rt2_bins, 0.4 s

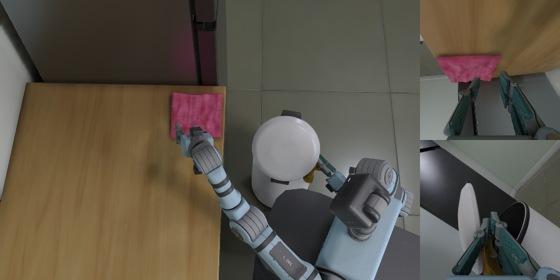R 243 -401 428, 91 -41 9, -16 -54 -83, 1. L 587 -44 995, 57 -49 -65, 76 62 20, 40. Camera 109 625 2555, 23 -39 -89, -89 -45 -4

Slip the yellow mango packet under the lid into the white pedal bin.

0 126 140 142 95 120 129 255 128 128 128 128 128 128 170
